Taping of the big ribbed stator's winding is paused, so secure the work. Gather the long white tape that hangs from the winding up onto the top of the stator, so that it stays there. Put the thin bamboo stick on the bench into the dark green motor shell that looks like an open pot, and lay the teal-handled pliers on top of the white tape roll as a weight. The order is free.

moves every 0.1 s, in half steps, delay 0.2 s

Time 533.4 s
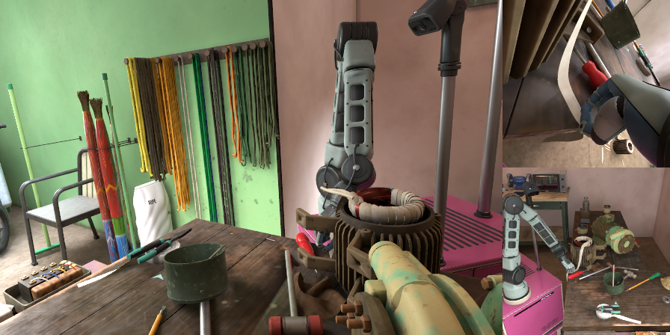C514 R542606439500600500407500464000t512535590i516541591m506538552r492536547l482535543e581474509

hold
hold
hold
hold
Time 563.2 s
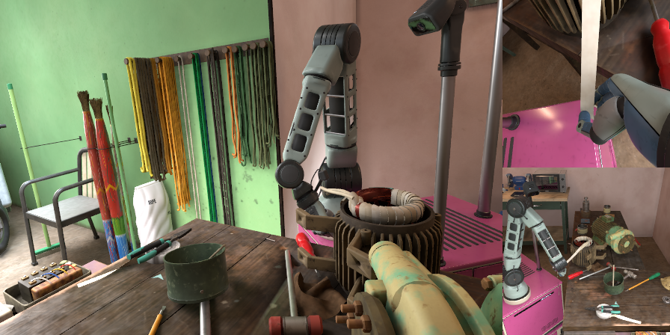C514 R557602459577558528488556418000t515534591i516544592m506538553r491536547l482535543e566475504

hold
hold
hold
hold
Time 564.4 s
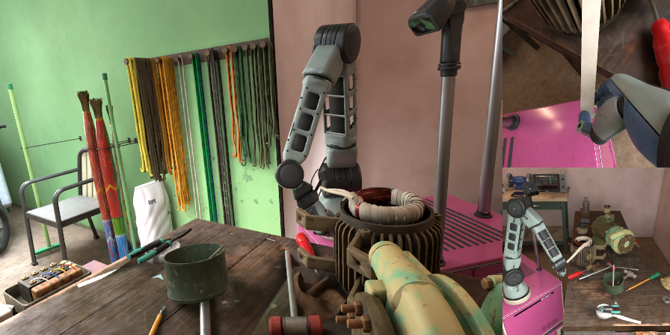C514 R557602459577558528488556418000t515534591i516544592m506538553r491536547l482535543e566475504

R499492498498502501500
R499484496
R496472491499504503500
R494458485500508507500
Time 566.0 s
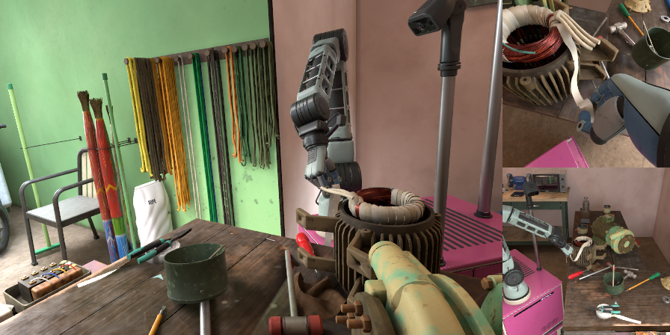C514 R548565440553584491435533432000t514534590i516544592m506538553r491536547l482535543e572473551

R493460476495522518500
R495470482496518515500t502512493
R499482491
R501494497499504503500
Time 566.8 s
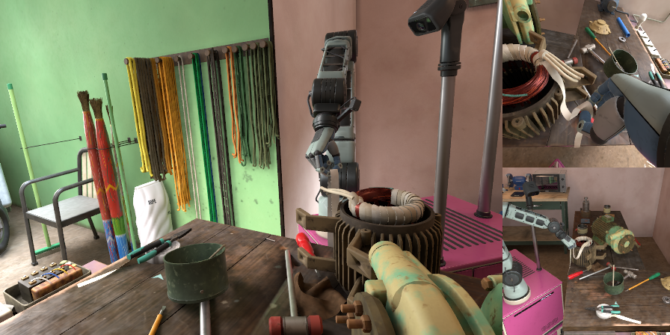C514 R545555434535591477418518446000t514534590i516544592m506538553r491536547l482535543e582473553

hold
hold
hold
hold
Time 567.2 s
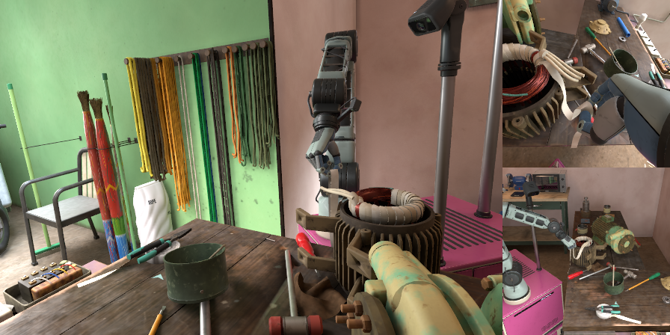C514 R545555434535591477418518446000t514534590i516544592m506538553r491536547l482535543e582473553

hold
hold
hold
hold
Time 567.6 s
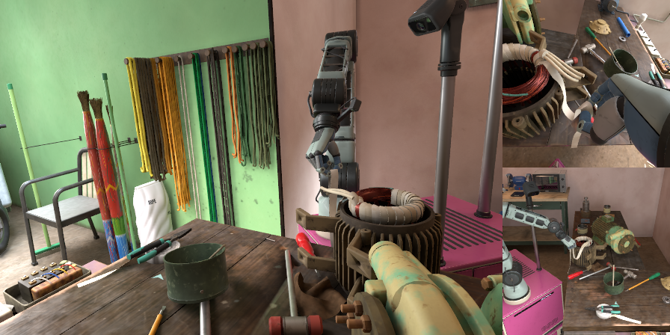C514 R545555434535591477418518446000t514534590i516544592m506538553r491536547l482535543e582473553

hold
hold
hold
hold
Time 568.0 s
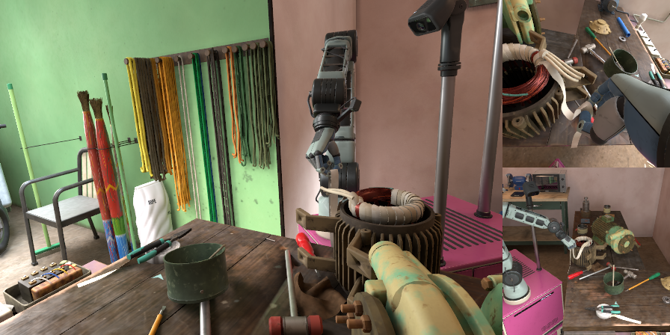C514 R545555434535591477418518446000t514534590i516544592m506538553r491536547l482535543e582473553

hold
hold
hold
hold
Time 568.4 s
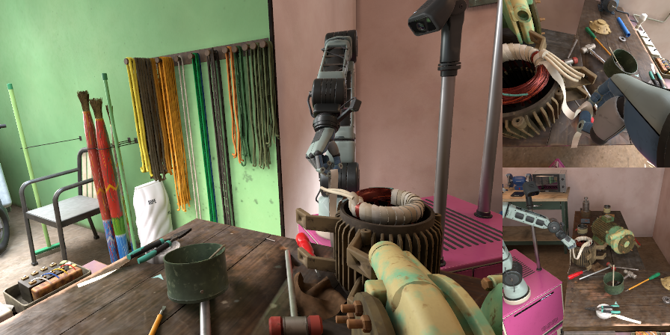C514 R545555434535591477418518446000t514534590i516544592m506538553r491536547l482535543e582473553

hold
hold
hold
hold
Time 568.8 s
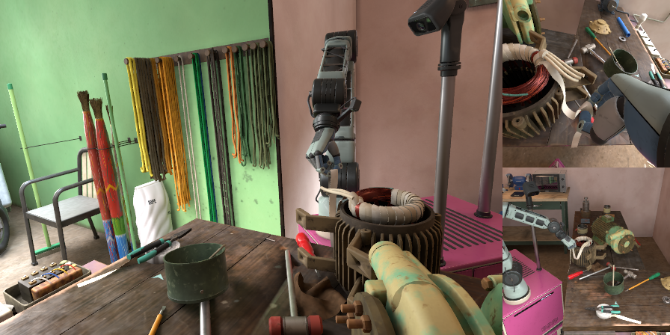C514 R545555434535591477418518446000t514534590i516544592m506538553r491536547l482535543e582473553

hold
hold
hold
hold
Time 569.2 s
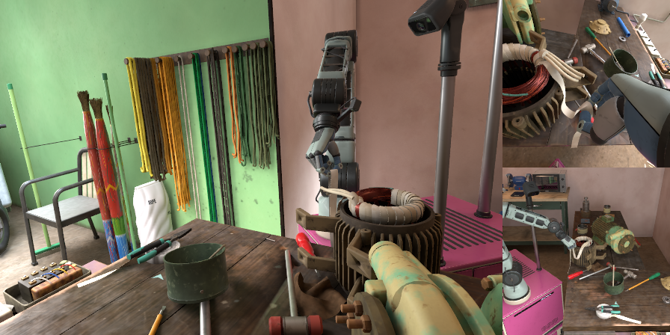C514 R545555434535591477418518446000t514534590i516544592m506538553r491536547l482535543e582473553

hold
hold
hold
hold
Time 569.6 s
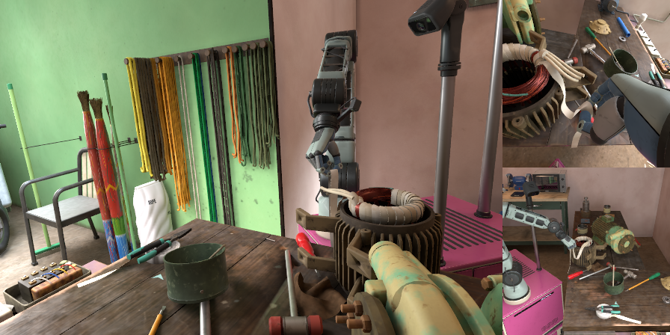C514 R545555434535591477418518446000t514534590i516544592m506538553r491536547l482535543e582473553

hold
hold
hold
hold
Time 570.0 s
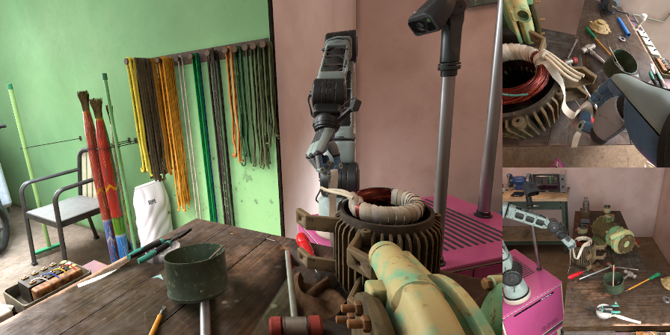C514 R545555434535591477418518446000t514534590i516544592m506538553r491536547l482535543e582473553

hold
hold
hold
hold
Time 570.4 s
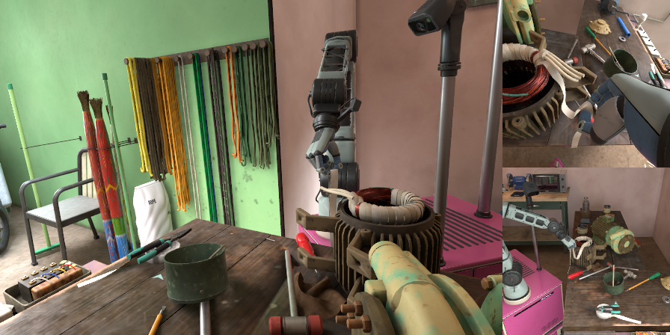C514 R545555434535591477418518446000t514534590i516544592m506538553r491536547l482535543e582473553

hold
hold
hold
hold
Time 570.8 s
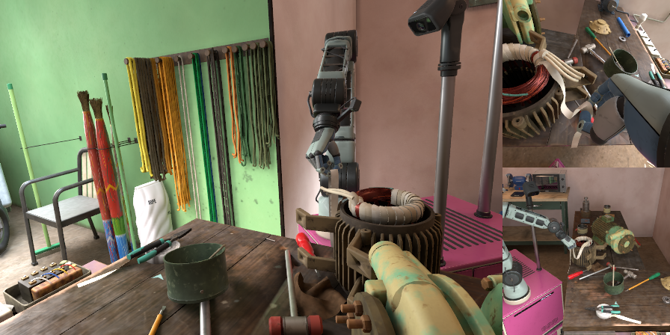C514 R545555434535591477418518446000t514534590i516544592m506538553r491536547l482535543e582473553

hold
hold
hold
hold
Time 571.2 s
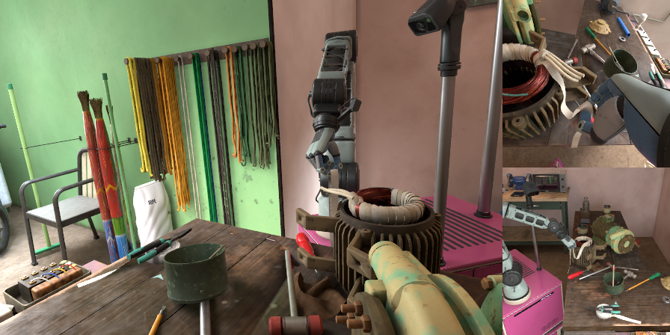C514 R545555434535591477418518446000t514534590i516544592m506538553r491536547l482535543e582473553

hold
hold
hold
hold
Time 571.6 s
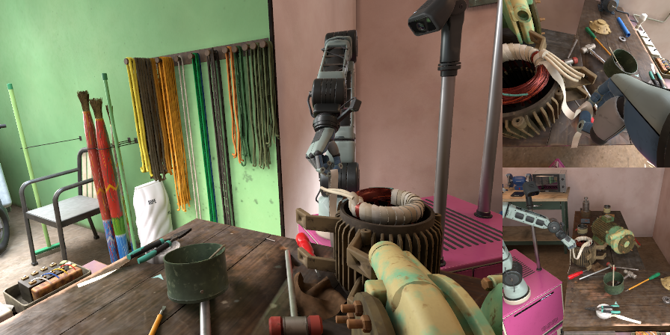C514 R545555434535591477418518446000t514534590i516544592m506538553r491536547l482535543e582473553

R508490480497506507500
R518480459495514511500
R526472442494522516500
R529470429492526517500
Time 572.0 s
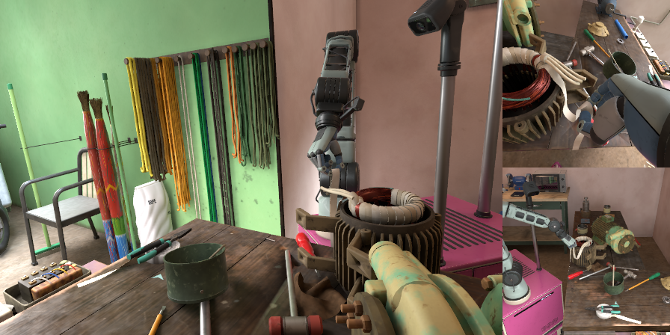C514 R546553431531592475416515449000t514534590i516544592m506538553r491536547l482535543e583473552

R533476420491522516500
R533484417495514511500
R537494415497508507500
R537502415
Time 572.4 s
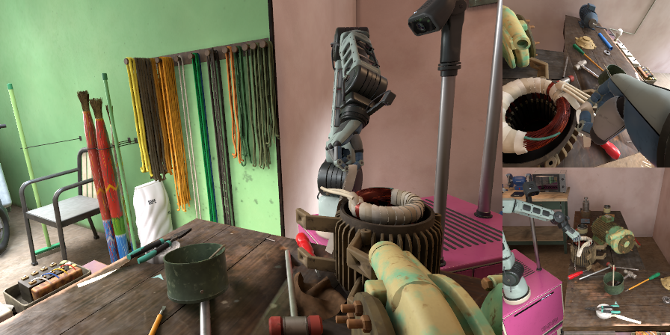C514 R552548416516593466407502463000t514534590i516544592m506538553r491536547l482535543e587472542

R535504416
R534504419
R533508417501500502500
R532508418504500502500
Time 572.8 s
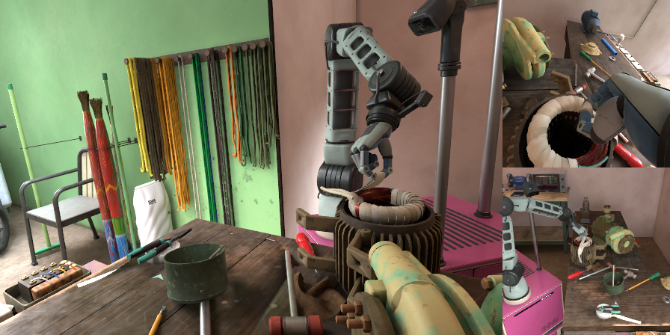C514 R559548397513593465406500465000t514534590i516544592m506538553r491536547l482535543e577471525

R527510429506500501500
R520510443508500502500e475518427
R515512454511500505500e482520435
R515516461511500505500
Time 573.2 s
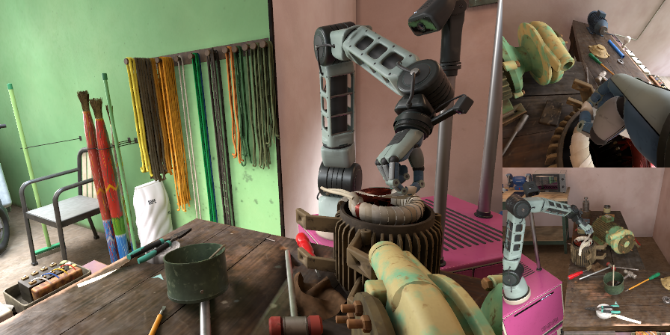C514 R565551380512594469406501465000t514534590i516544592m506538553r491536547l482535543e565475506

R509520470509500503500
R505518482508500504500
R503510493
hold
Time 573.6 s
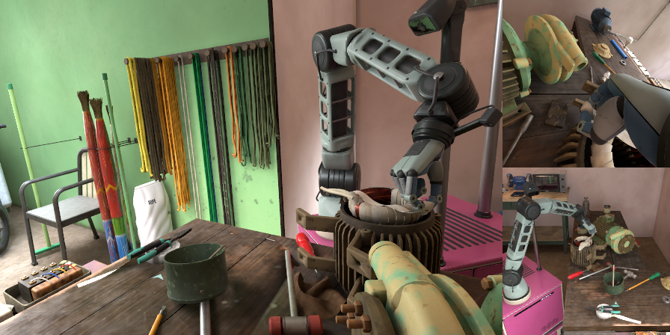C514 R567555373509597476406500465000t514534590i516544592m506538553r491536547l482535543e562479493

R501498502
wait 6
Rt501505498i501495496m500500502r500500501l500500501
Rt500489503i499511500m500499506r500499503l501498503
Rt499476503i497522501m500500506r500498507l501498506
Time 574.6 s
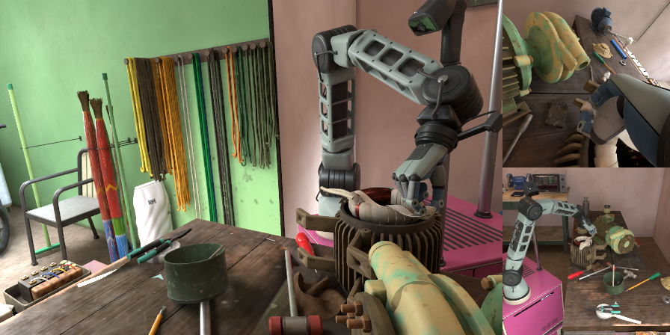C514 R568556372508597477406500465000t514534590i516544592m506538553r491536547l482535543e561480490

Rt499475502i497522501m500500504r500499505l500499503
Rt499484500i498517500m500500505l500500502
Rt499493499r500500502l500500501
Ri500503500
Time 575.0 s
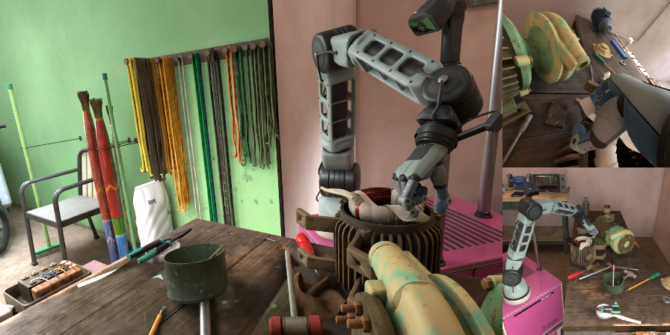C514 R568556372508597477406500465026t513512593i513565593m506537559r491534553l482533547e561480490

Rl500500501
Rr500500501l500500501
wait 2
Rl501500501
hold
R501496502
R501476502
R501450502
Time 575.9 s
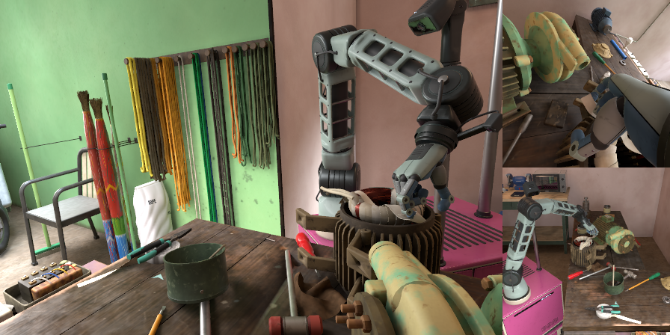C514 R568556372508597477406500465033t512508592i513570593m506537563r491534555l482533550e561480490

R498426508498498501500
R494410516497496502500
R487410535493496507500
R478420553486494512500
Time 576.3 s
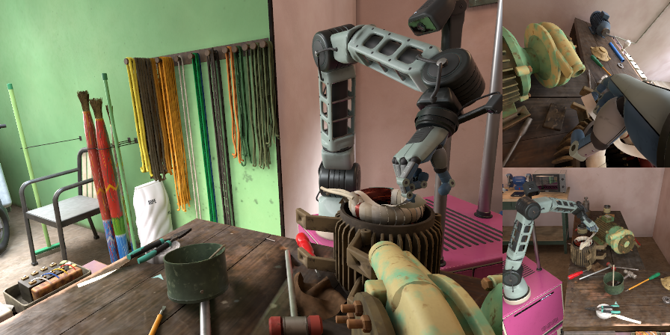C514 R567546373508597477406499465033t512508592i513570593m506537563r491534555l482533550e562478494

R474430566483492514500
R472434572481490515500
R470436573481490515500
R471438571484490516500
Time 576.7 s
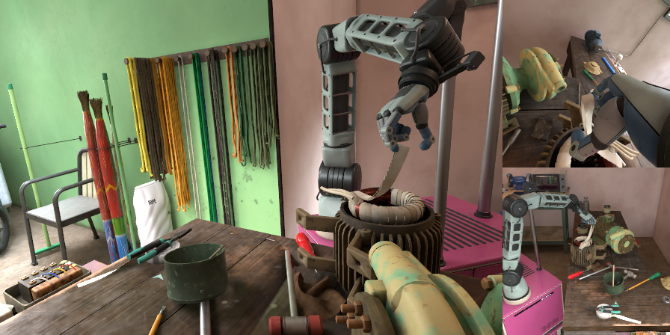C514 R563529383502595469409489461033t512508592i513570593m506537563r491534555l482533550e570473512

R474446561486492515500
R480456549488494511500
R492476527
R497490509497500502500
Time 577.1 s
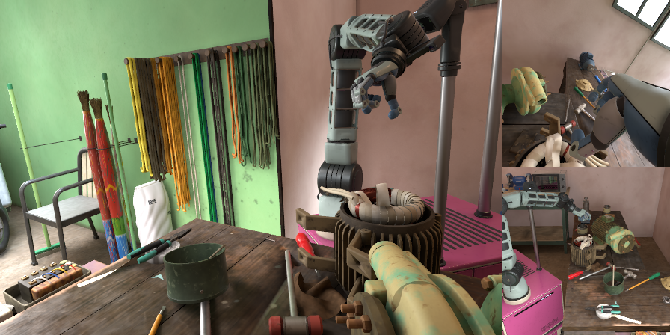C514 R556516397495590457414474457033t512508592i513570593m506537563r491534555l482533550e583472534

R500498500
hold
hold
hold
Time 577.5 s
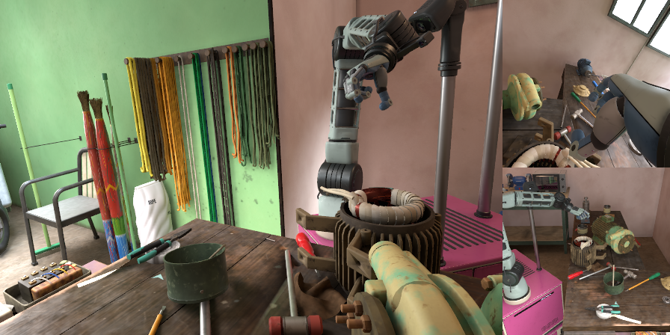C514 R554513400493588454415471457033t512508592i513570593m506537563r491534555l482533550e586472539

hold
hold
hold
hold
